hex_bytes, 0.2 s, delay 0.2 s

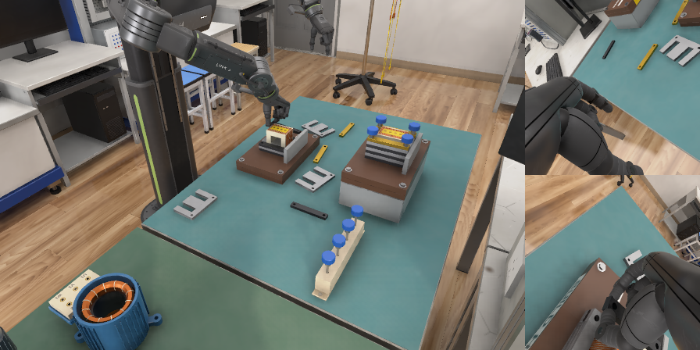R 16 543 1008, 0 99 -13, 52 11 85, 5, tips 14 27 91, 16 51 92, 5 38 53, -9 35 47, -18 34 43. L 193 435 1370, 0 100 0, -59 0 81, 47, tips 13 1 104, 13 -80 105, 5 -37 62, -8 -34 55, -18 -32 50. Base. Camera 617, -2 58 81, 100 3 0

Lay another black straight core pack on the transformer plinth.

7FB80384C800800800FFF8008008008008008008008008008008008008008008008008008008008008006C6800800800800800800800800800800800800800800800800800800
